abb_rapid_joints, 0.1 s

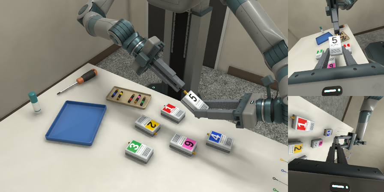R joints 64 -9 -67 74 -99 48 51, 559 399 176, -6 89 -45, -24 43 87, 9. L joints 25 57 -2 68 121 -99 88, 565 495 137, 20 -90 -38, -98 -15 -16, 49. Torso joints 674. Camera 1135 745 702, -58 -49 -65, -65 76 0
T_ROB_R: MoveAbsJ [63.9,-9.5,-66.9,74.3,-98.7,47.9,50.5], vmax, fine, tool0;
T_ROB_R: g_MoveTo 8.6;
T_ROB_L: MoveAbsJ [25.4,57.2,-1.6,68.1,120.6,-99.1,88.5], vmax, fine, tool0;
T_ROB_L: g_MoveTo 49.1;
Set_torso [674.4];

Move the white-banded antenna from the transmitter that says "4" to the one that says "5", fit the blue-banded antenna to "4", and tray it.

T_ROB_R: MoveAbsJ [63.9,-9.6,-66.8,73.9,-98.4,48.0,50.3], vmax, fine, tool0;
T_ROB_R: g_MoveTo 0.0;
T_ROB_L: g_MoveTo 39.3;
